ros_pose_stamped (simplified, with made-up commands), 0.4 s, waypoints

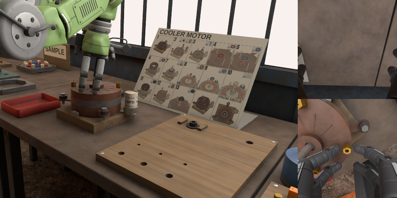R 360 17 103, -16 6 -98, -37 -93 0, 22, tips 18 -19 146, 18 19 147, -18 19 146, -18 -19 147. L 522 358 125, 0 0 -100, -31 95 0, 126, tips 19 86 139, 18 -86 139, -18 -86 139, -18 86 139. Base. Camera 81 -681 307, 54 79 -30, 83 -55 6
right_pose: {position: {x: 0.3605, y: 0.0174, z: 0.1025}, orientation: {x: -0.979, y: 0.187, z: 0.085, w: 0.017}}
right_gripper: {position: 0.0221}
right_thumb: {thumb_x: 0.0182, thumb_y: -0.0193, thumb_z: 0.1463}
right_index: {index_x: 0.0184, index_y: 0.0189, index_z: 0.1468}
right_middle: {middle_x: -0.0184, middle_y: 0.0188, middle_z: 0.1464}
right_ring: {ring_x: -0.0184, ring_y: -0.0188, ring_z: 0.1466}
left_pose: {position: {x: 0.5221, y: 0.3578, z: 0.1250}, orientation: {x: -0.158, y: 0.987, z: -0.002, w: 0.002}}
left_gripper: {position: 0.1261}
left_thumb: {thumb_x: 0.0188, thumb_y: 0.0861, thumb_z: 0.1392}
left_index: {index_x: 0.0184, index_y: -0.0861, index_z: 0.1391}
left_middle: {middle_x: -0.0184, middle_y: -0.0861, middle_z: 0.1392}
left_ring: {ring_x: -0.0184, ring_y: 0.0861, ring_z: 0.1390}
base: {forward: 0.0000, left: 0.0000, turn_left: 0.000}

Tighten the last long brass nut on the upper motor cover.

right_pose: {position: {x: 0.3601, y: 0.0174, z: 0.1025}, orientation: {x: -0.978, y: 0.189, z: 0.085, w: 0.017}}
right_gripper: {position: 0.0196}
right_thumb: {thumb_x: 0.0182, thumb_y: -0.0173, thumb_z: 0.1463}
right_index: {index_x: 0.0184, index_y: 0.0158, index_z: 0.1469}
right_middle: {middle_x: -0.0184, middle_y: 0.0164, middle_z: 0.1465}
right_ring: {ring_x: -0.0184, ring_y: -0.0163, ring_z: 0.1466}
left_pose: {position: {x: 0.5221, y: 0.3575, z: 0.1251}, orientation: {x: -0.158, y: 0.987, z: -0.002, w: 0.001}}
left_thumb: {thumb_x: 0.0188, thumb_y: 0.0867, thumb_z: 0.1389}
left_index: {index_x: 0.0184, index_y: -0.0867, index_z: 0.1393}
left_middle: {middle_x: -0.0184, middle_y: -0.0854, middle_z: 0.1397}
left_ring: {ring_x: -0.0184, ring_y: 0.0865, ring_z: 0.1391}
